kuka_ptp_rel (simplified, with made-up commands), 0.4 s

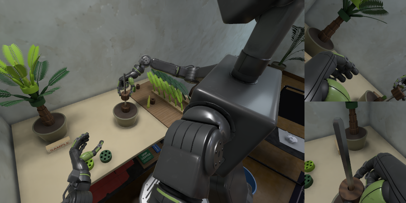R joints 47 30 -45 84 87 -65 7, 505 -41 215, -39 51 -77, 80 60 -1, 24, tips 15 19 124, 16 73 125, 6 45 63, -10 42 56, -22 42 51. L joints -26 58 -6 106 -1 27 133, 395 254 207, 25 -97 -8, -97 -24 -2, 58, tips 15 -11 124, 21 -83 126, 4 -83 125, -13 -84 122, -28 -85 109. Torso joints 448. Base. Camera 28 416 745, 40 -64 -66, -80 -60 9

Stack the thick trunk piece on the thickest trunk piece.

R: PTP_REL {A1 -3.72, A2 -1.77, A3 -0.40, A4 -4.77, A5 -0.29, A6 3.03, A7 -6.37}
R: GRIP(9.0)
L: GRIP(58.0)
